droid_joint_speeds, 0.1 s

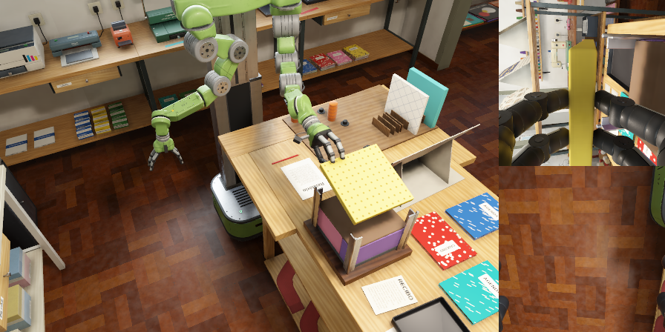R joints 81 -67 91 60 154 90 -17, 128 -474 806, 2 -13 -99, 0 99 -13, 126, tips 18 -74 147, 18 74 147, -18 74 147, -18 -74 147. L joints -22 18 56 40 -19 -50 43, 806 7 1196, 97 0 -23, -23 0 -97, 16, tips 18 15 145, 18 -16 146, -18 -16 145, -18 16 145. Torso joints 744. Base. Camera 1530 -565 2070, -67 25 -70, 40 92 -6

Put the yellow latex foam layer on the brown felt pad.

[0.00, 0.00, 0.00, 0.00, 0.00, 0.00, 0.00, 0.00, 0.000, 0.000, 0.000, 0.000, 0.000, 0.000, 0.000, 0.000, 0.000, 0.000, 0.000, 0.000, 0.00, -0.01, -0.05, 0.00, -0.05, 0.07, 0.02, 0.99, 0.000, 0.000, 0.000, 0.000, 0.000, 0.000, 0.000, 0.000, 0.000, 0.000, 0.000, 0.000, -0.001, 0.000, 0.000, 0.00]
